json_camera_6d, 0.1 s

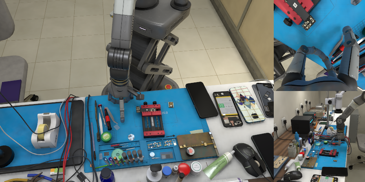R -61 45 875, -4 63 77, -99 7 -11, 0, tips 0 -3 112, 77 0 121, 0 4 113, -76 0 121. Camera 1507, 1 -60 -80
{"arm": {"position": [-0.061, 0.045, 0.875], "rotation": [0.122, 0.771, -0.625, -0.992, 0.070, -0.108], "gripper": 0.000, "thumb": [0.000, -0.003, 0.112], "index": [0.077, 0.000, 0.121], "middle": [0.000, 0.004, 0.113], "ring": [-0.076, 0.000, 0.121]}}

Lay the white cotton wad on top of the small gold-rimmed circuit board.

{"arm": {"position": [-0.061, 0.042, 0.873], "rotation": [0.122, 0.772, -0.623, -0.992, 0.070, -0.108], "gripper": 0.000, "thumb": [0.000, 0.012, 0.098], "index": [0.076, 0.000, 0.121], "middle": [0.000, -0.019, 0.091], "ring": [-0.076, 0.000, 0.121]}}
